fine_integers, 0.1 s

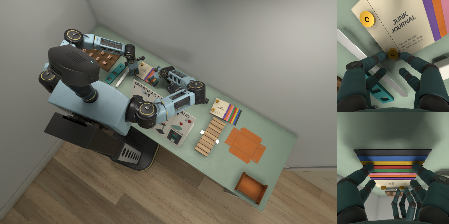R 454 -74 790, 13 56 -82, -98 21 0, 69, tips 18 -43 131, 19 43 130, -19 44 131, -19 -44 131. L 437 76 800, -6 6 -100, -72 -70 0, 26, tips 19 22 131, 19 -21 131, -19 -21 131, -19 21 131. Base. Camera -109 -419 2009, 27 12 -95, 35 -94 -2
45372,-7365,79027,-16396,20325,5178,6943,1817,-4258,13140,1857,4305,13049,-1857,4447,13149,-1857,-4445,13122,43666,7572,79981,-28627,12110,1282,2640,1883,2167,13097,1857,-2093,13114,-1857,-2082,13116,-1857,2094,13111,0,0,0

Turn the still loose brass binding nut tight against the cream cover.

45305,-7370,78393,-16399,20352,5248,7310,1901,-4466,13163,1857,4498,13091,-1857,4486,13147,-1857,-4485,13120,43124,6582,79932,-31161,2545,1379,2657,1878,2145,13091,1857,-2081,13119,-1857,-2115,13125,-1857,2145,13128,3,4,0
